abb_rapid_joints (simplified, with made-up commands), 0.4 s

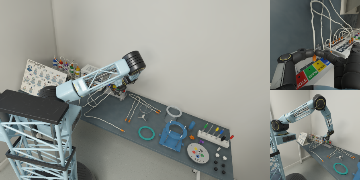R joints 60 62 39 97 -2 41 -99, 680 -215 937, 14 55 -82, 36 74 56, 0, tips 0 -14 158, 30 121 161, 0 9 160, -30 118 162. Torso joints 649. Base. Camera -588 -432 2015, 78 1 -62, 15 -97 17
MoveAbsJ [59.7,62.2,38.7,97.3,-2.3,40.9,-99.2], v10, fine, tool0;
g_MoveTo 0.0;
Set_thumb [0.0,-13.9,157.5];
Set_index [30.3,120.7,160.6];
Set_middle [0.0,9.0,160.2];
Set_ring [-30.3,117.8,162.1];
Set_torso [648.5];
Set_base [0.0,0.0,0.0];

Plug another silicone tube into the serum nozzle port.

MoveAbsJ [62.1,70.2,44.1,94.2,-4.3,36.8,-110.0], v150, fine, tool0;
Set_thumb [0.0,-11.0,155.9];
Set_index [30.3,120.9,160.5];
Set_middle [0.0,4.1,157.8];
Set_base [-0.1,0.0,0.0];
